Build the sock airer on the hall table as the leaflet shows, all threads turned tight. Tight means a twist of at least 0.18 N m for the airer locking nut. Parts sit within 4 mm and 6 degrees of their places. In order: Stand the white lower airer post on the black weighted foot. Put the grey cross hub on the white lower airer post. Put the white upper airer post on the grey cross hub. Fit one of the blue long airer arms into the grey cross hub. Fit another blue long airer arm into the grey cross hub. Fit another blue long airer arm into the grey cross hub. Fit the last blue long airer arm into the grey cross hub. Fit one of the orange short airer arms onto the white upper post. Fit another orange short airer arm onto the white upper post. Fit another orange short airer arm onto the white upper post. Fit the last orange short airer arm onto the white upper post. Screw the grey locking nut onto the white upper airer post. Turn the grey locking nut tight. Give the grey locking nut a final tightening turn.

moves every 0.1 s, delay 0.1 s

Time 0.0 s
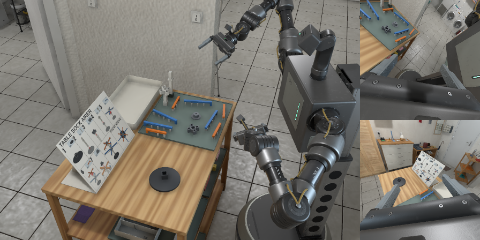C540 R531734637421531447439466571110e628687714 L572769544510551585594467509110e587753429

hold
R500498500 L500498500
R500494500e500494500 L500494500e500494500
R500487500e500487500 L500488500e500488500
R500481500e499481501 L500481500e500481500
R501477500e501477500 L500476500e500477500
R501472500e503473498 L500471500e499473500
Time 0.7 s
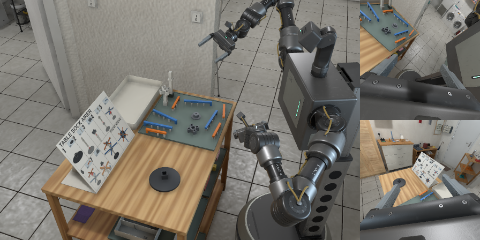C540 R531729637421531447439466571110e628682714 L572764544510551585594467509110e587748429

R500472500e503474498 L501472500e499474500
R500474500e501476499 L501475500e500476500
R500477500e500478500 L500478500e500478500
R500478500e500478500 L499478500e500478500
R500480500e499479500 L500479500e500479500
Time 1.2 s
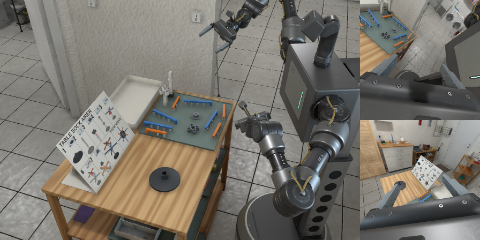C540 R531716637421531447439466571110e629670713 L572751544510551585594467509110e587736429

R500479500e499479500 L500478500e500478500
R500478500e500478500 L500478500e500478500
R500478500e499479501 L500479500e500479500
R500478500e499478501 L501478500e500478500
R500477500e500477500 L500477500e500477500
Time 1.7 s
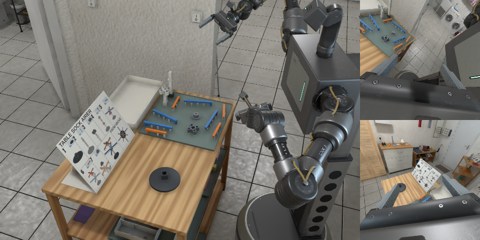C540 R531705637421531447439466571110e629659713 L572740544510551585594467509110e587725429

R500477500e500477499 L500477500e500477500
R500478500e500478500 L500478500e500478500
R500479500e500479501 L501478500e500478500
R500480500e499480501 L500480500e501479500
R501484500e497482503 L500485500e501482500
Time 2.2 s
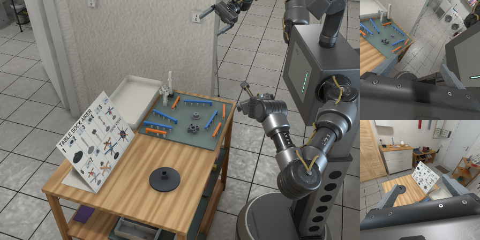C540 R531694637421531447439466571110e629647713 L572729544510551585594467509110e587713429

R500490500e497488503 L500491500e501488500
R500496500 L500496500
hold
hold
hold
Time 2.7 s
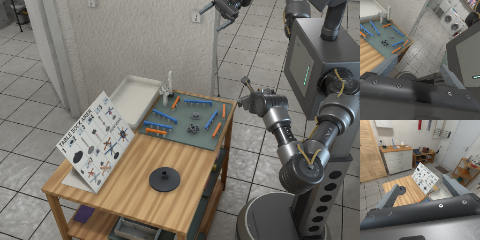C540 R531689637421531447439466571110e628643714 L572725544510551585594467509110e587708429

hold
B500500504
B500500514
B500500527
R499500498 L500500498 B500500538
B500500549
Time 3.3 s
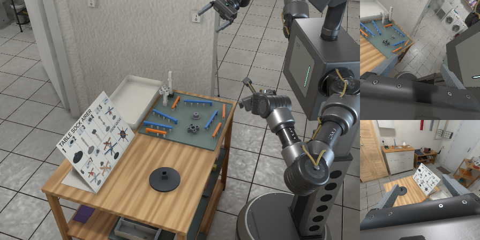C540 R529689633423531444436466569110e623642713 L573724542507552585593467513110e592708426

B500500558
R500499498 B500500567
L501500499 B500500573
B500500579
R501500499 B500500581
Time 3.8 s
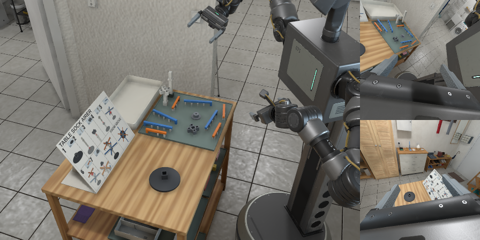C540 R518689604437531429423466554110e593642703 L582725525488551585589467532110e625708416

B500500583
B500500582
B500500581
B500500576
B500500571
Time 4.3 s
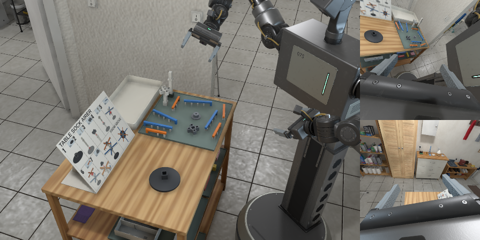C540 R515689563460531414411466529110e558642679 L599725505464551578575467556110e671708414

B500500564
B500500554
B500500544
R499500502 B500500533
L499499501 B500500521
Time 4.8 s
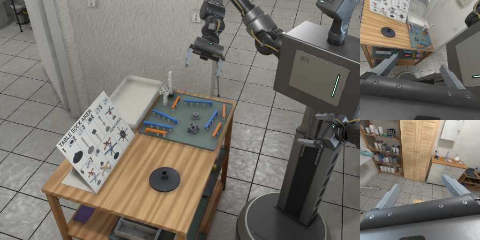C540 R520689534479531407407466510110e537642656 L614725495449551569562467571110e704708422

hold
R499500502 L498500502 B507500502
L499500501 B518500500
R498500499 B531500500
B543500500
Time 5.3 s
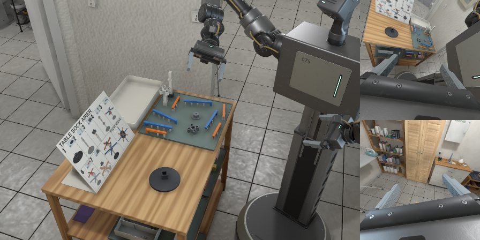C540 R521689528483531406406465506110e532643650 L616724493446551566559467574110e708708421

B554500500
B562500501
B567500501
B568500502
B566500501
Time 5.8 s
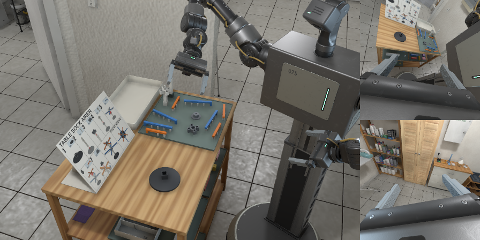C540 R502689506483531407406466506110e514642629 L597724471446551566559467574110e690708401

B562500501
B556500501
B546500501
L502499503 B535500501
B522500501
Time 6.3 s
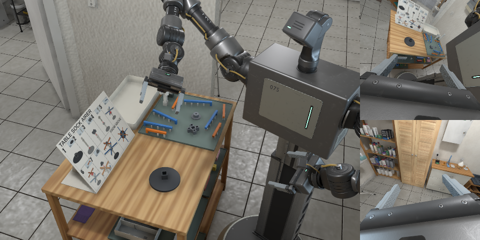C540 R481690481483532407406466505110e494642606 L577725447446551566558466574110e671708378

B510500500
B502500494
B499500483
B499500471
R498501501 B500500460
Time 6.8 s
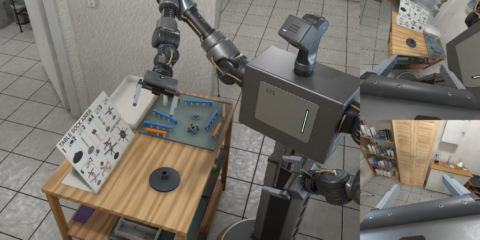C540 R478689480482531407406466507110e492642603 L573724444447551567560467573110e664708373

B500500450
L497500500 B500500441
R500499502 B500500432
B500500427
R501499502 B500500421
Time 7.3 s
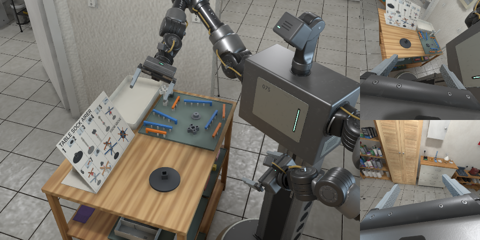C540 R472689505465531412409466524110e509643624 L558724452460551576572466561110e636708365

B500500418
B500500416
B500500415
B500500418
L501500501 B500500421
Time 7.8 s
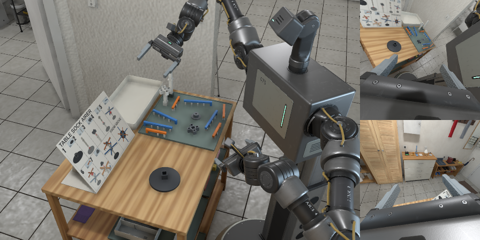C540 R473689546441531426420466549110e543643649 L541724470483551584586466537110e590708365

B500500425
B500500432
B500500438
B500500448
B500500459
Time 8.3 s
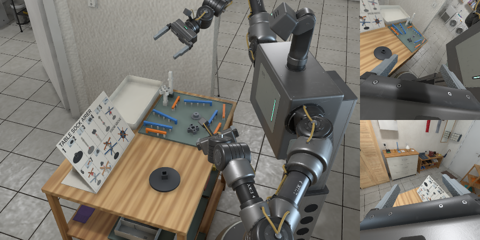C540 R484689581424531443435466568110e578643662 L530724490506551586593467514110e550708375

R500500498 L501500498 B500500469
B500500480
B500500491
R500500498
hold
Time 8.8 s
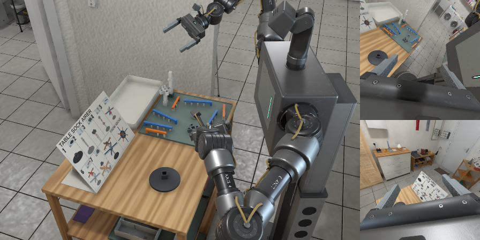C540 R491689593419531451442466574110e592643665 L528724498514551585594467505110e536708382

hold
hold
hold
L499502496500499500500
L498505489500497500500
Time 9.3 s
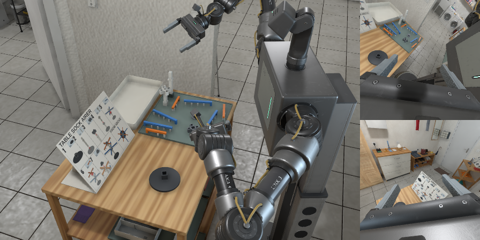C540 R491689592419531451442466574110e592643665 L528725498514551585594467505110e536708382

L496510477500493500500
L495514467500490500500
L494517460500488500500
L494519457500488500500
L493520456500487500500
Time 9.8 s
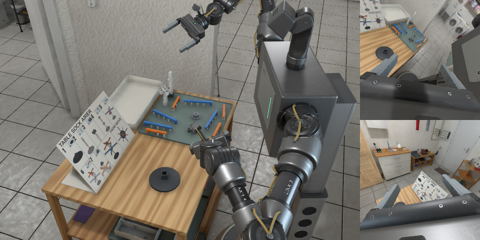C540 R491689592419531451442466574110e592643665 L525730486503551586593466517110e552709372

L493520457500487500500
L492520456500487500500
L492520456500487500500
L492520455500487500500
L492520456500486500500
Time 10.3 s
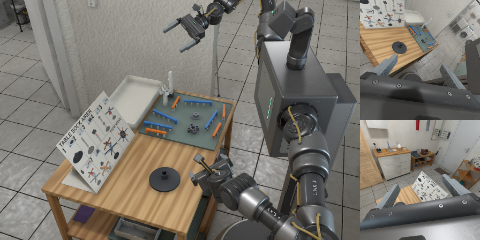C540 R491689592419531451442466574110e592643665 L522740464484551585587466537110e581701362

L493519458499487500500
L494517462499489500500
L495512472500492500500
L496508482500494500500
L498504492
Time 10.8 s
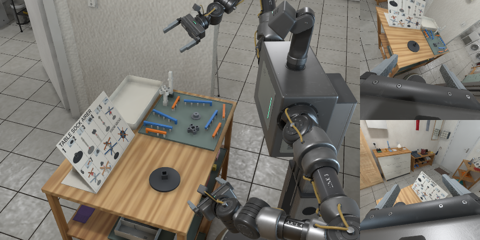C540 R491689592419531451442466574110e592643665 L518748444468551579578467553110e596691361

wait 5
L500500501
hold
hold
hold
R500500501
R497500507499502500500
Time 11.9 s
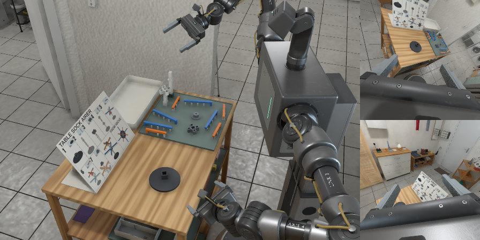C540 R491689592419531451442466574110e592643665 L518750442466552578576467555110e596690362

R493500517499505500500
R488501530498508500500
R485503543497511499500
R483506555495514499500
R482511566494517498500
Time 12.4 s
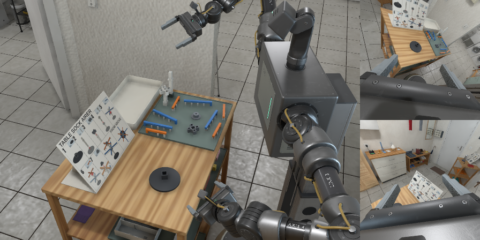C540 R487690603414531458450468580110e594647667 L518750442466552579576467555110e596690362

R483518576493519497500
R485525582492520496500e512529513
R489536587492521494500e511535515
R493547588491521492500e508539515
R497557586490521491500e504539513
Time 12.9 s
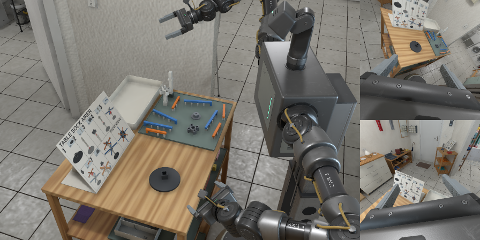C540 R478702645407533486479483596110e601665675 L518749442466552579576467555110e596690362

R501566580490520489500e500541512
R505574571491519488500e496542511
R508579561491517487500e492540509
R510582552492515485500e487537507
R511580543493513485500e484533505
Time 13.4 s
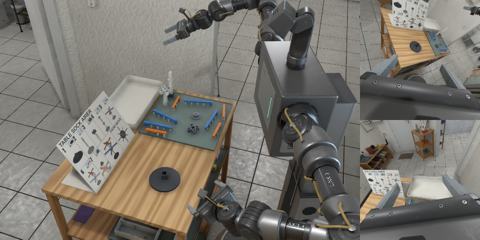C540 R479733679413548506506500600110e600681680 L518749442466552578576467555110e596690362

R511576534495511485500e481530504
R512570527496510485500e480526503
R511561522498508486500e478522501
R511553519499507487500e479518500
R510543515499505489500
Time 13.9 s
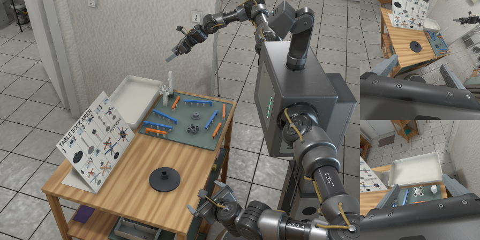C540 R484770696429569515525505597110e591695681 L518750442466552578576467555110e596690362

R509534512500504491500
R507526510501503493500
R505518508501502494500
R503510505
R502504502500501498500
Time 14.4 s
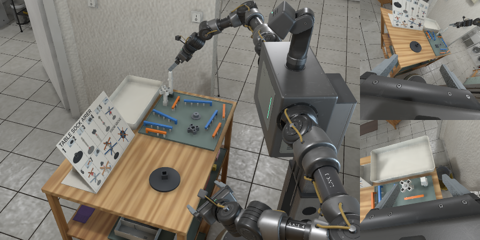C540 R488786702441579519531501595110e583701681 L518749442466552578576467555110e597690362

hold
hold
R500500500
R500500500500500500460
R499504501500500500460
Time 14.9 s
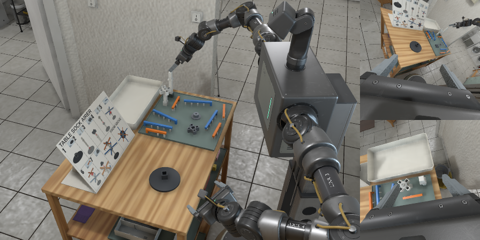C540 R489787702443580519532500595110e583702681 L518750442466552578576467555110e597690362

R497510501500500500460
R493520503500500500460
R490530504500501500469
R488534505
R488535505501501500500
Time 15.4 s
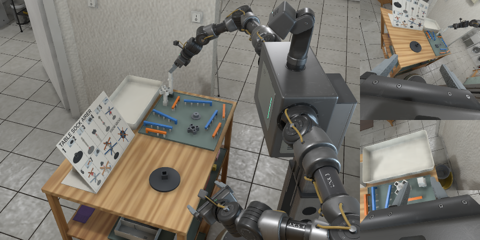C540 R486796704443580519533500594051e578706680 L518750442466552578576467555110e597690362

R490529504
R493521503
R496511502
hold
hold
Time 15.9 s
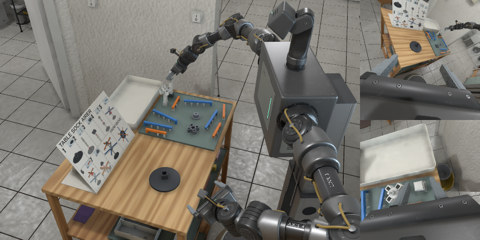C540 R482808705443580520533500594051e570715677 L518750442466552578576467555110e597690362

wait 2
R500500500500500500460
R500500500500500500460
R500500500500500500460
hold
R500500500500500500465
hold
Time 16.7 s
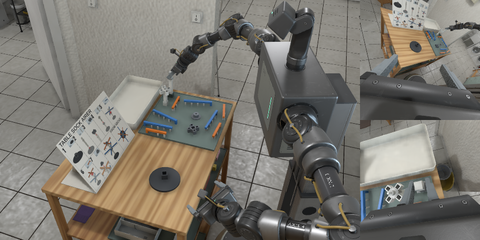C540 R482808705443580521533499594021e570715677 L518750442466552578576467555110e597690362

hold
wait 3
R500494500
R500486500
R501475500500499500500
R504468500500497500500
